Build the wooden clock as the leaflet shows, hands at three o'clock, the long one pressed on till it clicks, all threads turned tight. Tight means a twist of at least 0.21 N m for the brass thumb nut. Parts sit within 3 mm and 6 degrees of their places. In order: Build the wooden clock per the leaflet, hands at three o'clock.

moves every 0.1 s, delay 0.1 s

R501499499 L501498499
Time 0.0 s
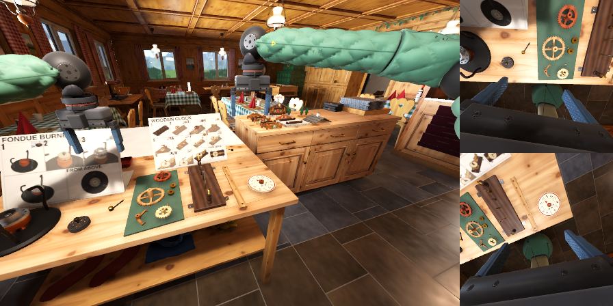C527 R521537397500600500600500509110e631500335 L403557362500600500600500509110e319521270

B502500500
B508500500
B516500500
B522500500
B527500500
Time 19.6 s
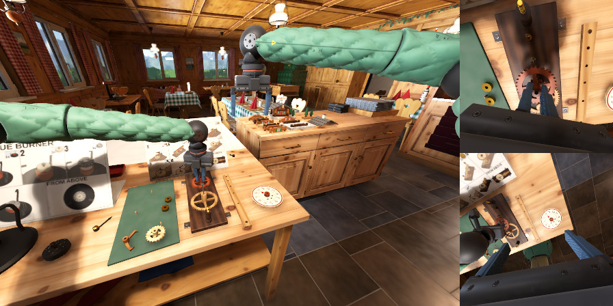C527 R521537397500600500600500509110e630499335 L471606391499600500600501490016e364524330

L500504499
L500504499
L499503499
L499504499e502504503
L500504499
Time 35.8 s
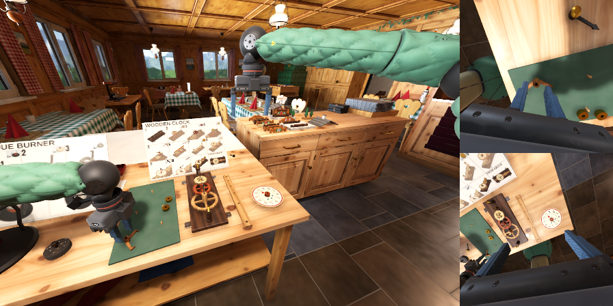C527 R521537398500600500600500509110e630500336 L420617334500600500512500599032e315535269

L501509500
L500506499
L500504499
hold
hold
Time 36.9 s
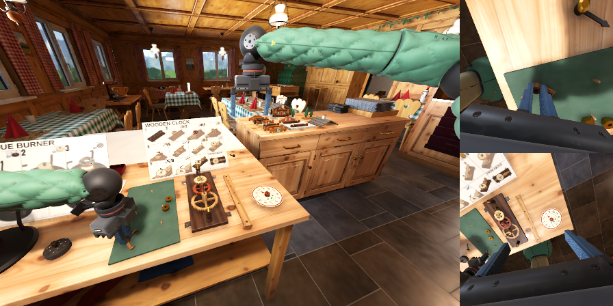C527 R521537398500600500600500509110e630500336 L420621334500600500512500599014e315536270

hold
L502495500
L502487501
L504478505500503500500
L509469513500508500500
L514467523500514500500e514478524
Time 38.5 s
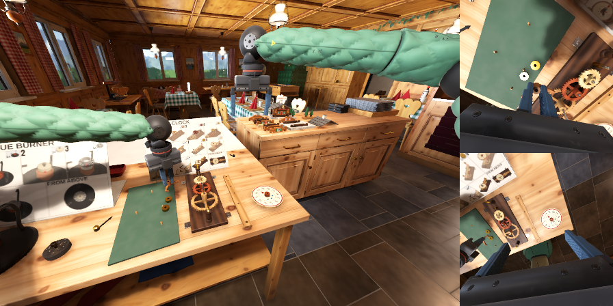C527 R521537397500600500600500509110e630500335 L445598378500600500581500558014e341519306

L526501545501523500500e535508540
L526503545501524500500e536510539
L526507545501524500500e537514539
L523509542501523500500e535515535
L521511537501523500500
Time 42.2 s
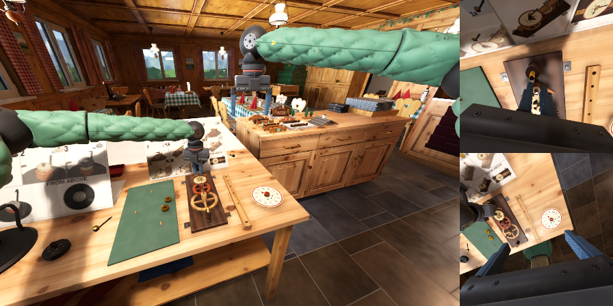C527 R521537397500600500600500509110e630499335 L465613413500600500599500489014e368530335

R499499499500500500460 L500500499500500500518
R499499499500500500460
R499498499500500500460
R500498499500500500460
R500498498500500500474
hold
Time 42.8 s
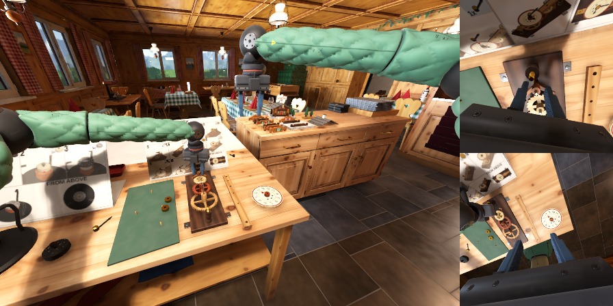C527 R521537397500600500600500509048e630499335 L465613413500600500599500489032e368531335

hold
hold
R499503499 L499494499
R497511498500499500500 L499486499
R496523496500498500500 L497475497
R494535494500498500500e498516510 L493465493500498499500e496489494
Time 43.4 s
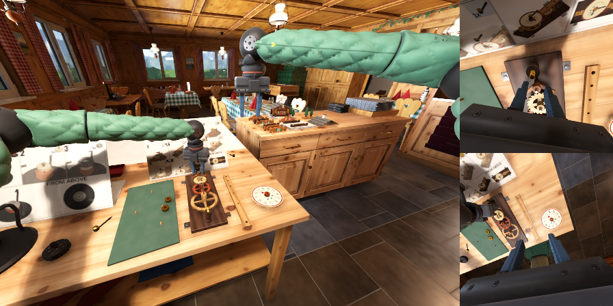C527 R521539397500600500600500510048e630500335 L464611413500600500599500489032e368530335

R492543492500498500500e498518511 L485462487500495500500e489486488
R491548492501497500500e497521513 L475464481500491500500e481487482
R491550492501497500500e497523514 L467472475500489500500e474491476
R491552492500497500500e496524515 L460479470500488500500e468495471
R491552492500497500500e495524515 L457486468500488500500e466499468
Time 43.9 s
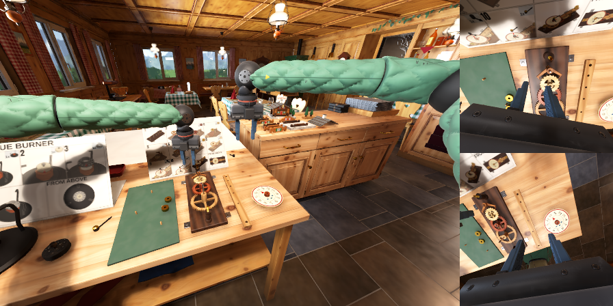C527 R517563394500600500599500514048e631509339 L455594406500600500600500500032e358521325

R491550492500497500500e494524515 L457491468499488500500e467502468
R492552492500497500500e493525515 L456495466499487500500e467506466
R492550493500497500500e492524515 L457498467500487500500e468507465
R492552492500497500500e491525515 L459499468500487500500e470509466
R492551492500497501500e490525515 L464499471499488500500e476509470
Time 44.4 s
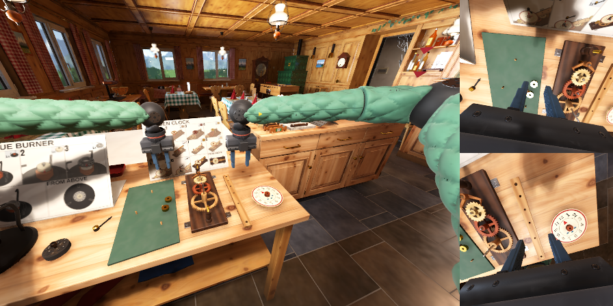C527 R513591390500600500598500520048e630520345 L432590389500600500597500523032e338521304

R493549493500497501500e490526514 L471500476499489500500e481509476
R495542494500497500500e490523512 L480500484500492501500e489506485
R496534495e492518510 L489499491500495501500
R498524496500498500500 L496498495
R499513497 L500498498
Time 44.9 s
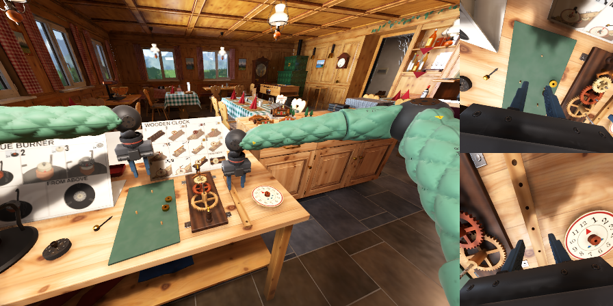C527 R509615387500600500597500525048e627530351 L418591379500600501592500539032e328524291

R500505498
hold
hold
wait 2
L502498499
R502497499 L503498499
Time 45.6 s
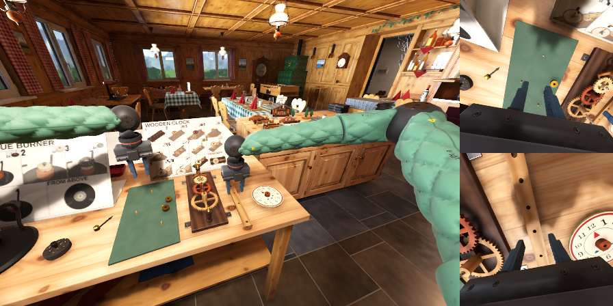C527 R509619387500600500597500526048e626532352 L418591379500600500592500539032e328524290

hold
hold
R501499499
hold
R501502499
R501508499
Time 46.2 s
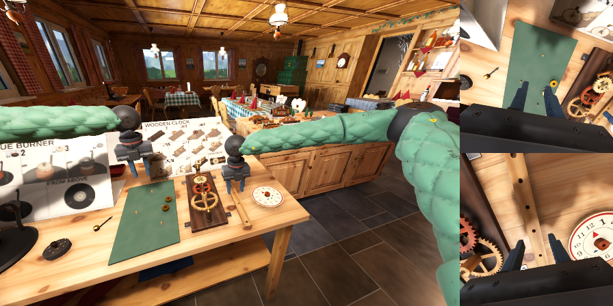C527 R509619387500600500597500526048e626532352 L418591379500600500592500539032e328524291

R501512499
R501512499
R500508499501500501500
R500505499
R501503499 L501498499
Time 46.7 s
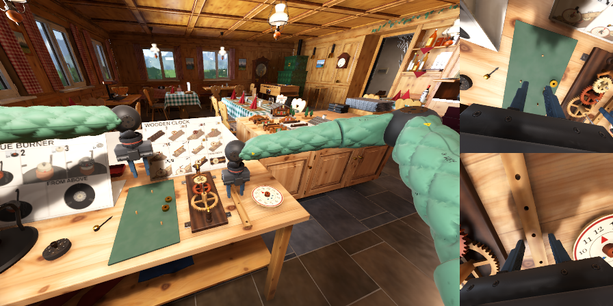C527 R509624387500600500597500526048e626535352 L418591379500600500592500539032e328524291

hold
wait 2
R501499499500500500460
R501499499500500500460
R501498499500500500460
R501498499500500500460
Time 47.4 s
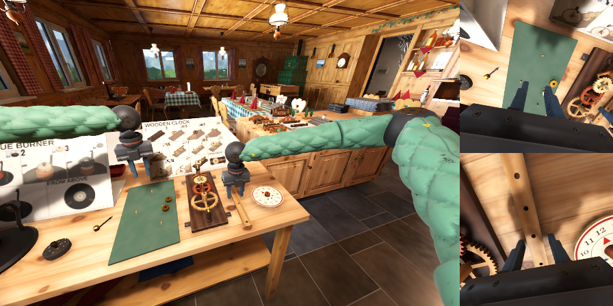C527 R509625387500600500597500526035e626535353 L418591379500600500592500539032e328524291

R501499499500500500490
R501499499500500500490
R500495499500500500490 L499498496
R500487499 L493498489
R499476499e496492500 L485498479
R496464499e495485499 L475498467
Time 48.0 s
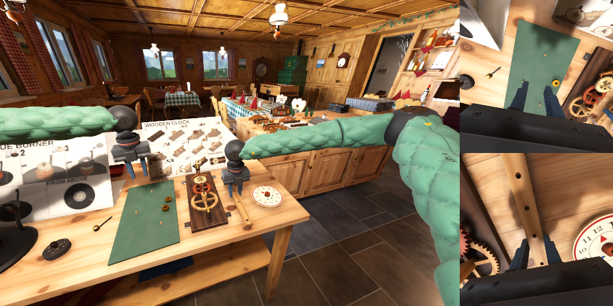C527 R509622386500600500597500526029e626535352 L416591376500600500592500539032e327524288

R491456499e492482500 L468498459
R486451499500499500500e486482502 L464498455
R479454499e479482505 L467499457
R470459500e470483509 L469499460
R463468501500499500500e462487513 L475498467
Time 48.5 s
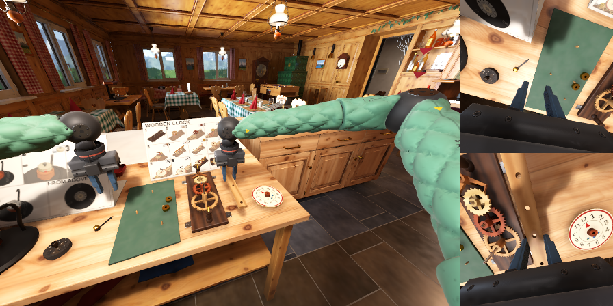C527 R501600387500600500596500527029e622524352 L399591356500600501592499539032e314534265

R457478500e456490515 L482499476
R455489500e454495516 L490498485
R458500500500499501500e456502516 L496498493
R468507500
R478508499
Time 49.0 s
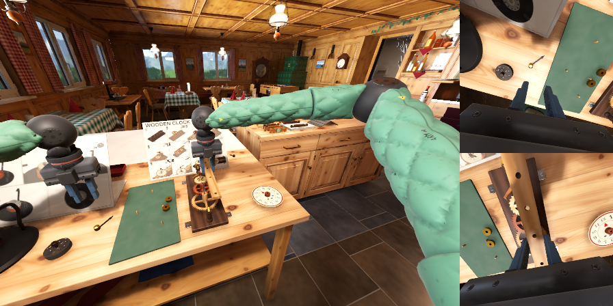C527 R479593388500600500596500528029e603518359 L392591347500600500592500539032e310540251

R487505499
hold
R500499498
hold
hold
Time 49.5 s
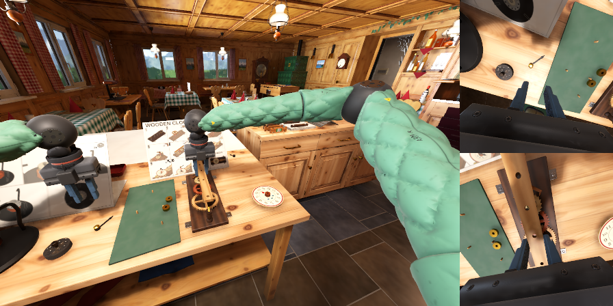C527 R474596388500600500596500529029e596519361 L392591347500600500592500539032e310540251

R501499499
R501500499500499500500
R501501498
R501502498
R501503499
R501504499
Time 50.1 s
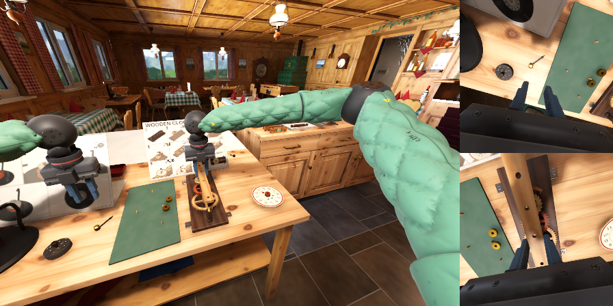C527 R474597387500600500596500529029e596520361 L392591347500600500592500539032e310540251

R501504499
R501504499
R501504499
R501504499
R501503500
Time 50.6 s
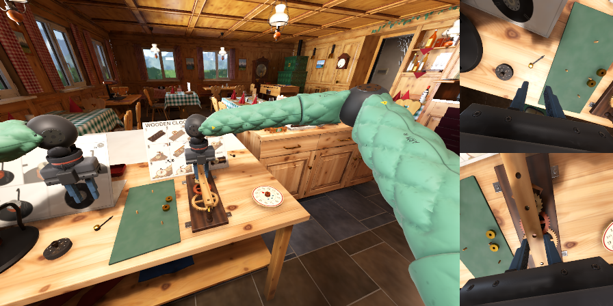C527 R474600387500600500596500529029e596522362 L392591347500600500592500539032e310540251

R501503500
R501503499
R501504499
R501503499
hold
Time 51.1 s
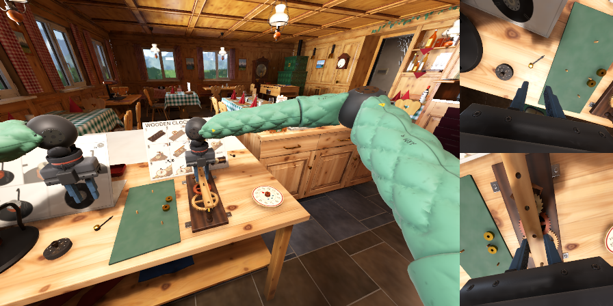C527 R474603388500600500596500529029e596523362 L392591347500600500592500539032e310540251

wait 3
R501499499
R501500499
R501502499
R501503499
R501504499
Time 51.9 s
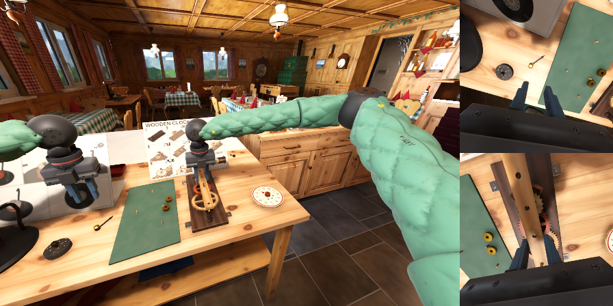C527 R474604388500600500596500529029e596524362 L392591347500600500592500539032e310540251

R501504499e492504503
R501504499e492504503
R501503499e494505503
R501504499
R501504499
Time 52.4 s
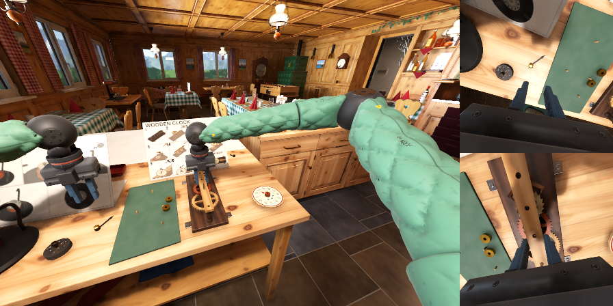C527 R474607387500600500596500529029e595525363 L392591347500600500592500539032e310540251

R501504499
R501504499
R501504499
R501502499
R501500500
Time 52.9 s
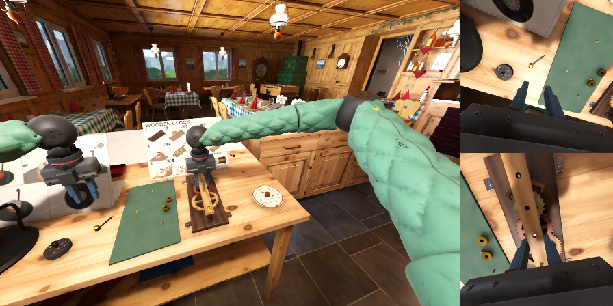C527 R474610387500600500596500529029e595526363 L392591347500600500592500539032e310540251

hold
hold
R501500499500501500513
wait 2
R501500499500500500500
R501497499
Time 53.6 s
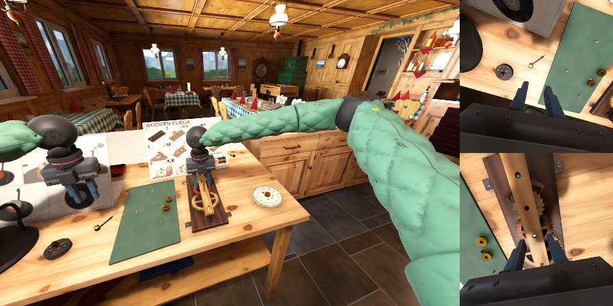C527 R474610388500600500596500529042e595526363 L392591347500600500592500539032e310540251

R501489499
R499481498
R490473496
R478470493e476488502
R464479490e462491505
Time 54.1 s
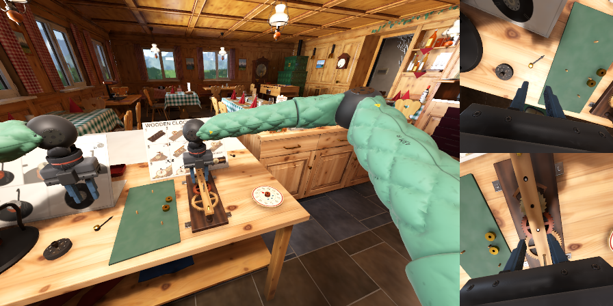C527 R470602387500600500596500529042e594524363 L392591347500600500592500539032e310540251

R454493487e452499508
R451510487e448510510
R454523487e449517510
R463531489e457519508
R472532491
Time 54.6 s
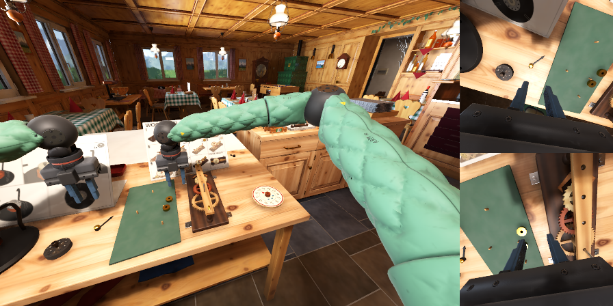C527 R447605381500600500596500529042e573522366 L392591347500600500592500539032e310540251

R482526494
R489519496
R495510498
hold
hold
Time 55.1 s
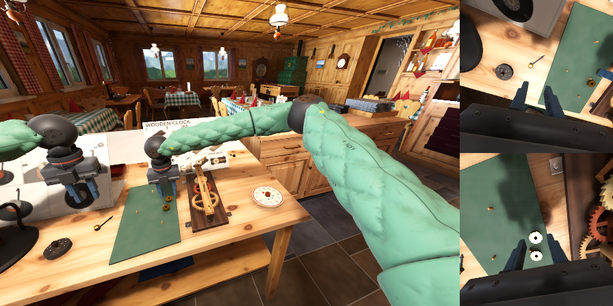C527 R439616379500600500596500529042e562529368 L392591347500600500592500539032e310540251

hold
R501505498
R501512498
R501514499
R501510500
R501506499
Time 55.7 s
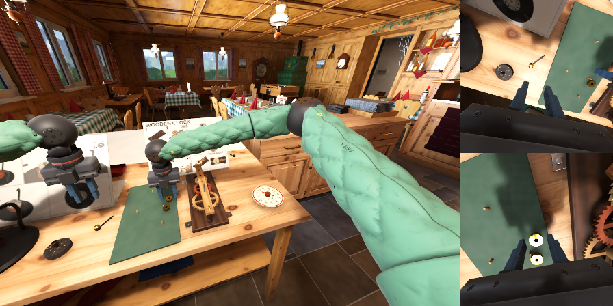C527 R439620379500600500596500529042e561531369 L392591347500600500592500539032e310540251

R501503499
hold
R501499499
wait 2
R501499499500500500460
R501498499500500500460
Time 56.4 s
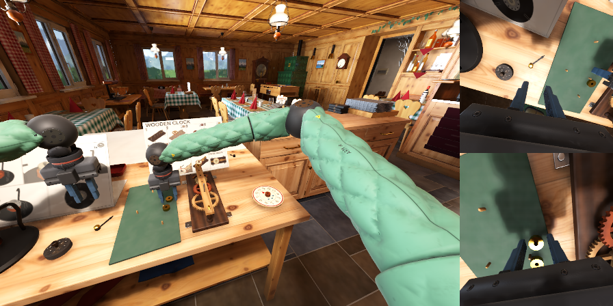C527 R439623379500600500596500529042e561533369 L392591347500600500592500539032e310540251

R501498499500500500460
R501498500500500500464
hold
hold
R501494499
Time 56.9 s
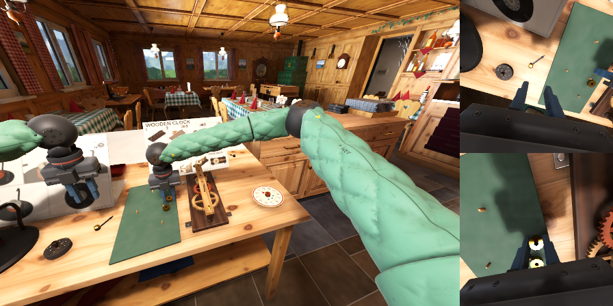C527 R439623379500600500596500529025e561533369 L392591347500600500592500539032e310540251

R502486500
R505474506500498500500
R509463514500495500500e506487497
R513459522500491500500
R518460531500488500500
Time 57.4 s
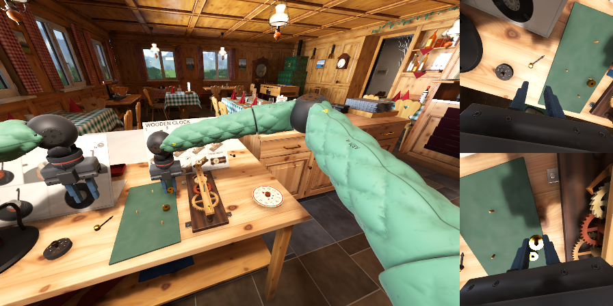C527 R442611383500600500594500534025e564528368 L392591347500600500592500539032e310540251

R522466538500487500500
R524474542500487500500
R526481546500487500500e511506501
R527490546500487500500e508509502
R526498544501487500500e506513503
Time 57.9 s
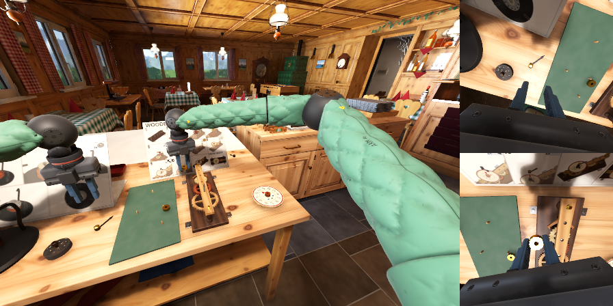C527 R453598405500600499583500555025e573526367 L392591347500600500592500539032e310540251

R523505539501486500500e503517504
R518509530501488500500e499517504
R514510522501491500500e497515504
R508507512500494500500
hold
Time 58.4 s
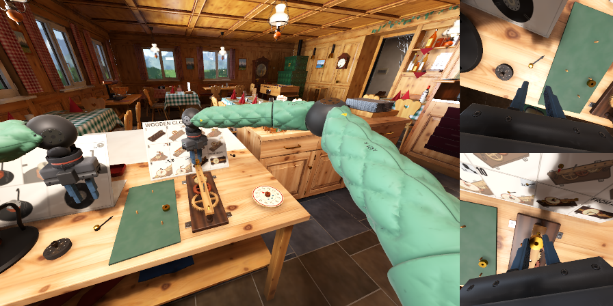C527 R463602421500600500570500571025e578531368 L392591347500600500592500539032e310540251

R501499500
hold
hold
R501499499
R501501499
R501502499
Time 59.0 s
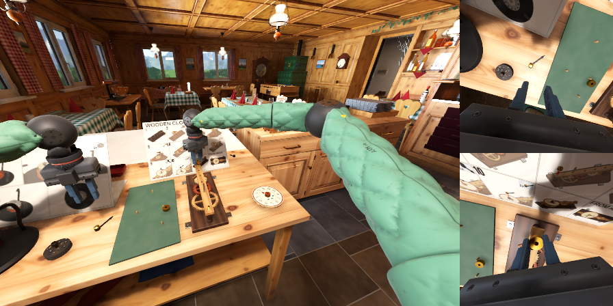C527 R463602422500600499569500572025e577532368 L392591347500600500592500539032e310540251

R501502499
R501503499
R501503498
R501504499
R501504499
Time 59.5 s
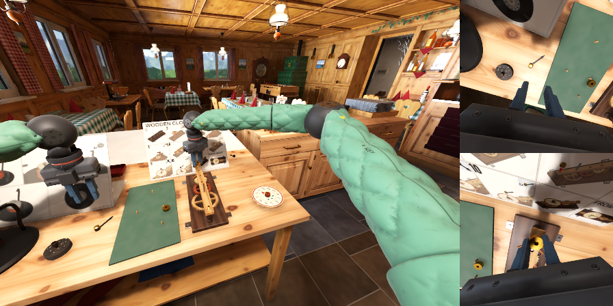C527 R463605422500600499569500572025e577533368 L392591347500600500592500539032e310540251

R501503499
R501503499
hold
R501502499
hold
hold
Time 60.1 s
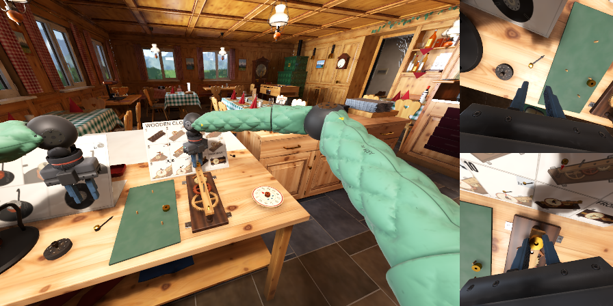C527 R463606422500600500569500572025e577534369 L392591347500600500592500539032e310540251

L507502502500500500510
L515506505
L526511510
L535515514
L540519516e516486546
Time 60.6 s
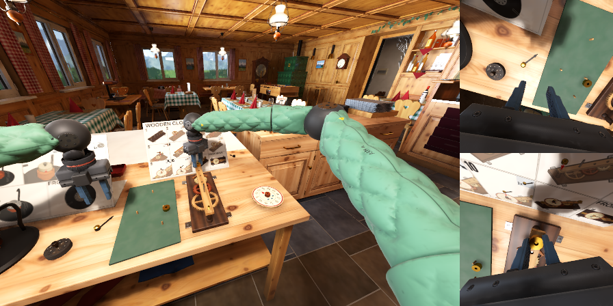C527 R463606422500600499569500572025e577535369 L399595350500600500592500539042e312538257

L543521517e519486549
L544521517e521489550
L544521517e523493551
L544520517e525495551
L543520517e527497550
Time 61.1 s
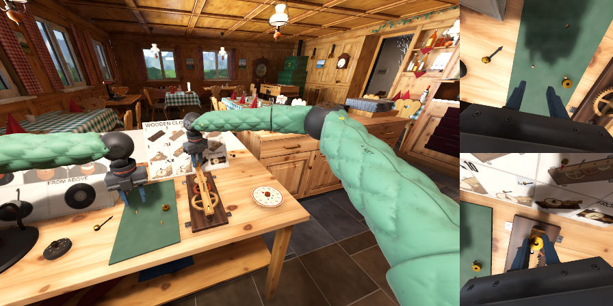C527 R463606422500600499569500572025e577534368 L421606359500600500592500539042e322531281

L539519516e527499546
L533516513e523502538
L526511510e518503529
L517507505e514502520
L509502503e507503511
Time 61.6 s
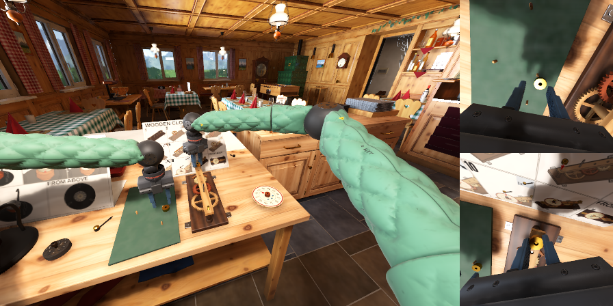C527 R463606422500600499569500572025e577534368 L438616366500600500592500539042e334529301

hold
hold
L500499499
L501499499
hold
L501502499
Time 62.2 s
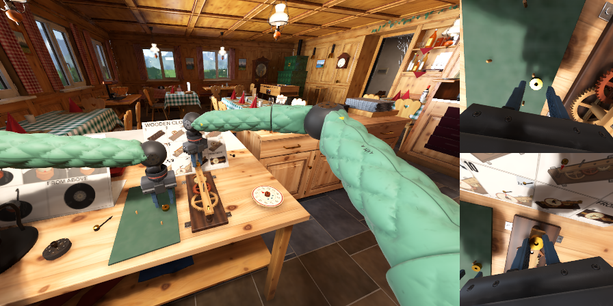C527 R463606422500600499569500572025e577534368 L440616367500600500592500539042e335529303

L501509499
L501512499
L501512500
L501508500
L501505499
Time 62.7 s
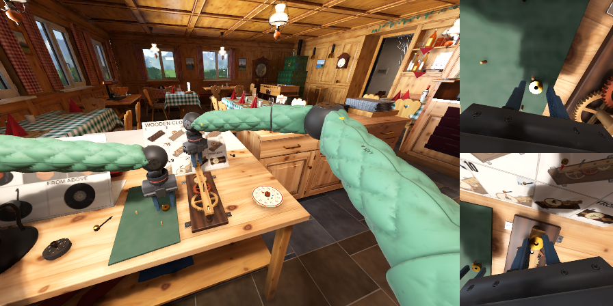C527 R463606422500600499569500572025e577534368 L440621367500600500592500539042e335532305

L501502499
hold
hold
L501499499500500500460
L501499499500500500460
L501499499500500500460
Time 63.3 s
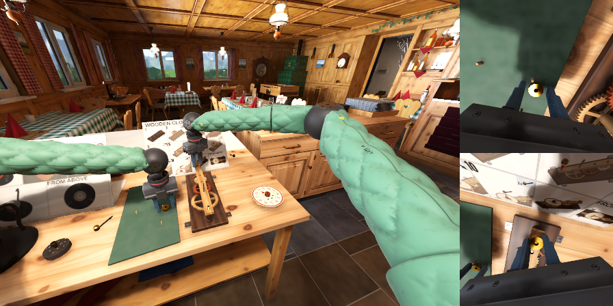C527 R463606422500600500569500572025e577534368 L440623366500600500592500539041e335533305

L501498499500500500468
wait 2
L501497500
L501490499
L504481498500499500500e504492502
L511470496500494500500e506485503
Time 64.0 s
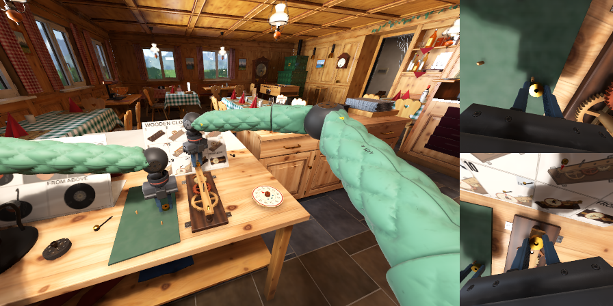C527 R463606422500600499569500572025e577534368 L440621366500600500592500539027e335532305

L519461494500488500500e512480507
L529459491500482501500
L537462488500478500500
L543469486500476500500
L546477485499476500500e531478524
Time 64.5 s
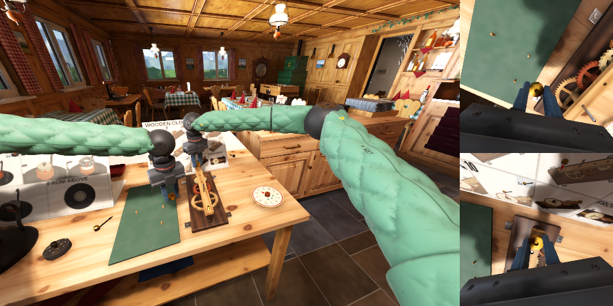C527 R463606422500600499569500572025e577534368 L451604363500600500579500561027e342521308

L549485485499476500500e537479528
L550492484500476500500e537482528
L546501485501476500500e537489528
L539508487500477499500e532493524
L528511490500480499500e525499520
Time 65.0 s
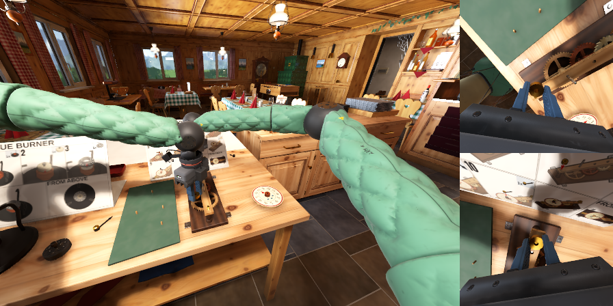C527 R463606422500600500569500572025e576534368 L475597355499600500546500589027e360509320

L517509494500486500500e516502514
L509505496500493500500
hold
hold
hold
